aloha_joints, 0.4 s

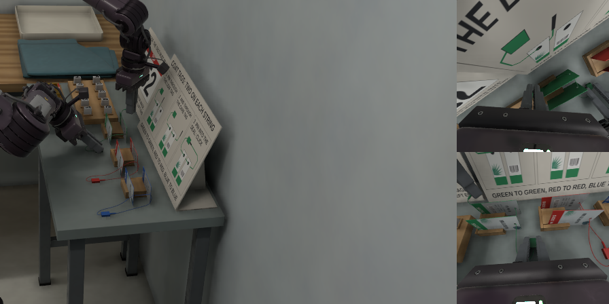R joints 49 20 -93 94 -9 -73 101, 509 30 19, 71 1 -71, 1 -100 0, 13. L joints 92 11 -124 51 -63 22 96, 620 149 65, 0 -1 -100, -64 -77 0, 3. Torso joints 719. Base. Camera 200 -1716 1050, 32 81 -50, 95 -30 12
[1.600, 0.188, -2.165, 0.894, -1.098, 0.377, 1.669, 0.03, 0.850, 0.354, -1.617, 1.639, -0.152, -1.272, 1.756, 0.12, 0.719, 0.000, 0.000, 0.000]

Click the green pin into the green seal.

[1.614, 0.054, -2.213, 0.847, -1.080, 0.438, 0.880, 0.04, 0.849, 0.362, -1.651, 1.696, -0.135, -1.320, 1.773, 0.00, 0.718, 0.000, 0.000, 0.000]
